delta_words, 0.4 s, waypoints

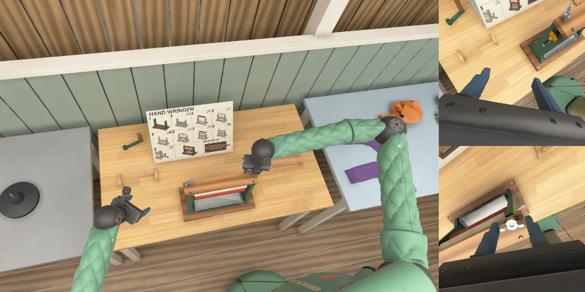R 263 1207 503, 0 100 0, 100 0 -5, 49. L -205 1187 337, 30 83 48, 85 0 -53, 78. Base. Camera 1462, 9 89 46, 100 -10 0

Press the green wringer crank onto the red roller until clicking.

R up 6 tipaway 0 open 13 L right 0 tipaway 0
